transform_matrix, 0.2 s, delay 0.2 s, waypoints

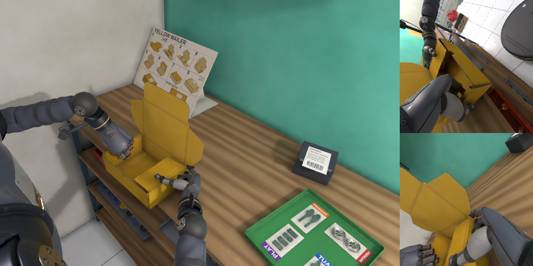R 474 62 886, -10 99 -11, 99 9 -14, 68, tips 22 -9 123, 15 105 123, 6 43 74, -10 41 67, -22 39 59. L 401 254 857, 38 30 -87, -14 95 26, 0, tips 17 -34 123, 17 -53 122, 6 -46 64, -10 -43 56, -22 -41 51. Base. Camera 133 -424 1501, 53 59 -61, 77 -64 6
right matrix: 0.124 0.987 -0.105 0.474 0.126 0.089 0.988 0.062 0.984 -0.135 -0.113 0.886; gripper: 0.068; thumb: 0.022 -0.009 0.123; index: 0.015 0.105 0.123; middle: 0.006 0.043 0.074; ring: -0.010 0.041 0.067; little: -0.022 0.039 0.059
left matrix: -0.913 -0.140 0.383 0.401 -0.022 0.955 0.297 0.254 -0.407 0.263 -0.875 0.857; gripper: 0.000; thumb: 0.017 -0.034 0.123; index: 0.017 -0.053 0.122; middle: 0.006 -0.046 0.064; ring: -0.010 -0.043 0.056; little: -0.022 -0.041 0.051
base: 0.000 0.000 0.000

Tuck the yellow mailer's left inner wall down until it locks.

right matrix: 0.108 0.989 -0.104 0.474 0.129 0.089 0.988 0.062 0.986 -0.121 -0.118 0.880; gripper: 0.066; thumb: 0.008 -0.007 0.123; middle: 0.006 0.044 0.075; ring: -0.010 0.041 0.066; little: -0.021 0.039 0.059
left matrix: -0.912 -0.139 0.385 0.402 -0.023 0.957 0.290 0.254 -0.409 0.256 -0.876 0.857; thumb: 0.023 -0.075 0.100; index: 0.022 -0.026 0.106; middle: 0.007 -0.045 0.063; ring: -0.010 -0.042 0.057; little: -0.021 -0.042 0.052
base: 0.000 0.000 -0.001
